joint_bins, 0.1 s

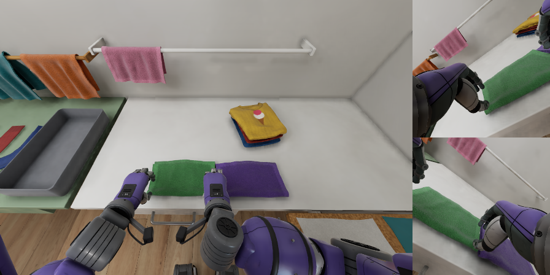R joints 33 27 -76 131 -35 -94 73, 322 -13 859, 30 0 -95, 95 0 30, 35, tips 15 22 124, 21 72 125, 4 73 125, -13 74 121. L joints -16 29 -12 142 -17 -51 40, 320 188 863, 31 0 -95, -95 -1 -31, 32, tips 15 -25 124, 21 -72 125, 4 -73 125, -12 -74 122. Torso joints 474. Base. Head 0 52. Camera 140 0 1357, 62 0 -78, 0 -100 0

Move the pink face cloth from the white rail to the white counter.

131 128 129 129 128 128 126 99 128 128 128 128 128 128 128 128 128 128 128 128 133 127 127 128 128 127 127 99 128 128 128 128 128 128 128 128 128 128 128 128 128 128 128 128 128 128
